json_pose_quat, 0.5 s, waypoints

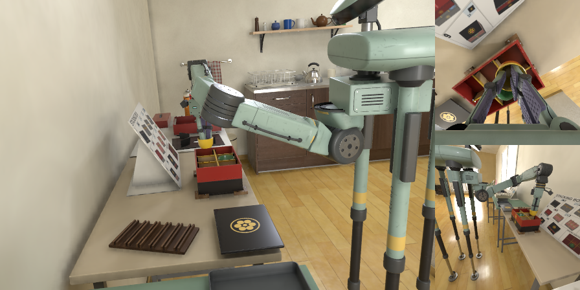R 635 -248 960, -1 0 -100, -46 -89 0, 17. Base. Camera 506 981 1290, 6 -96 -28, -100 -5 -7
{"arm": {"position": [0.635, -0.248, 0.960], "rotation": [0.001, -0.972, 0.236, 0.006], "gripper": 0.017}, "base": [0.000, 0.000, 0.000]}

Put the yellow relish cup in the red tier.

{"arm": {"position": [0.640, -0.257, 0.947], "rotation": [-0.001, -0.972, 0.236, 0.001]}}
